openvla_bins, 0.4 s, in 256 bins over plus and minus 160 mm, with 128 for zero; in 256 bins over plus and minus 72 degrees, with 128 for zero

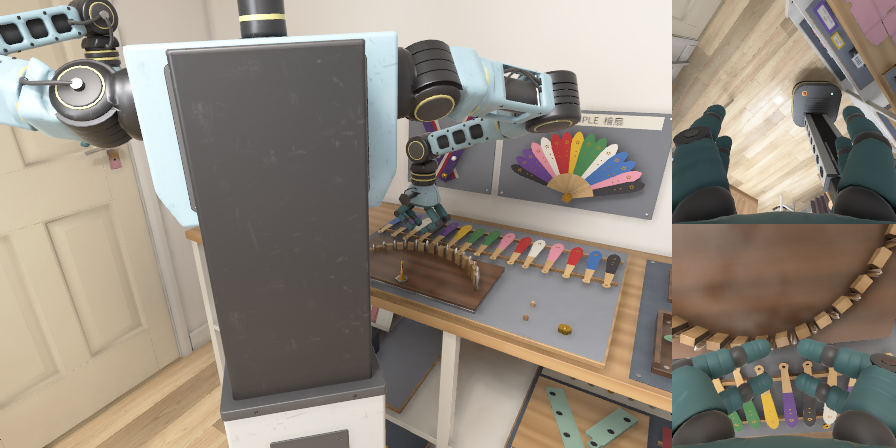R 220 21 1097, 4 92 39, -73 -23 64, 21, tips 19 -18 110, 19 19 109, -19 19 109, -19 -19 109. L -440 -181 874, 5 92 39, 99 -11 13, 112, tips 19 66 131, 19 -66 131, -19 -66 131, -19 66 131. Base. Camera 1322, -5 -92 -40

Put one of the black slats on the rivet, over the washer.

154 121 192 127 121 125 48 128 128 128 128 128 128 128 128 128 128 128 128 128 128 128 128 128 128 255 128 128 128 128 128 128 128 128 128 128 128 128 128 128 128
